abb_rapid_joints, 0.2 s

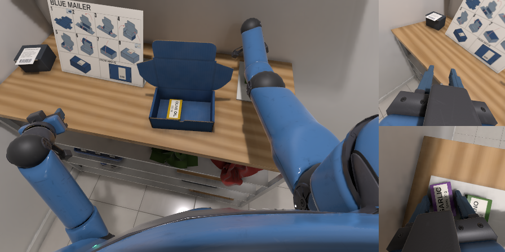R joints 18 60 34 -27 -87 75, 692 -521 27, -3 -46 -89, -100 6 0, 65. L joints 15 2 139 2 -81 -2, 539 327 139, 84 18 -50, 21 -98 0, 40. Torso joints 607. Base. Camera 96 -17 638, 50 -13 -85, -25 -97 0
T_ROB_R: MoveAbsJ [18.1,59.9,33.9,-26.8,-86.9,75.4], vmax, fine, tool0;
T_ROB_R: g_MoveTo 64.7;
T_ROB_L: MoveAbsJ [14.8,2.0,138.6,2.4,-80.8,-1.9], vmax, fine, tool0;
T_ROB_L: g_MoveTo 39.9;
Set_torso [607.2];
Set_base [0.0,0.0,0.0];

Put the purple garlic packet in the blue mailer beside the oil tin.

T_ROB_R: MoveAbsJ [18.0,60.1,33.5,-26.9,-86.8,75.7], vmax, fine, tool0;
Set_base [-0.1,0.0,0.0];
